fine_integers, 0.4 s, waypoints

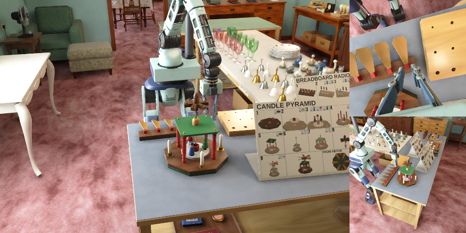R 458 125 77, 3 0 -100, -1 100 0, 24. Base. Camera 1824 -276 794, -88 14 -45, 17 99 -2
45822,12487,7719,-117,31105,32,2444,0,0,0

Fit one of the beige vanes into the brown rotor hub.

46126,12223,4594,-120,31024,51,2447,2,2,1
